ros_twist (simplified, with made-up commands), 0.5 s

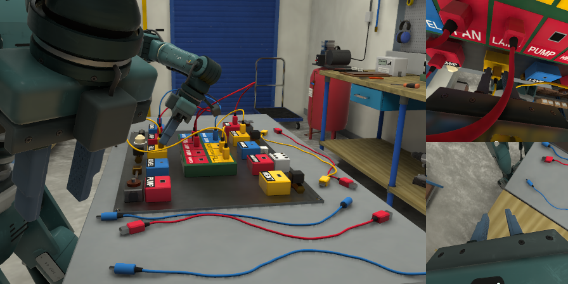R 333 -397 208, -37 21 -91, 49 87 0, 36. L 258 288 65, -52 -14 -84, 25 -97 0, 25. Base. Camera 493 -677 336, -10 96 -27, 99 11 0

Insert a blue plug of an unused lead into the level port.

right_twist: {linear: {x: -0.044, y: 0.179, z: -0.029}, angular: {x: 0.08, y: 0.20, z: 0.36}}
right_gripper: {position: 0.036}
left_twist: {linear: {x: -0.001, y: 0.000, z: 0.157}, angular: {x: 0.09, y: -0.39, z: -0.03}}
left_gripper: {position: 0.025}
cmd_vel: {linear: {x: 0.000, y: 0.000}, angular: {z: 0.000}}
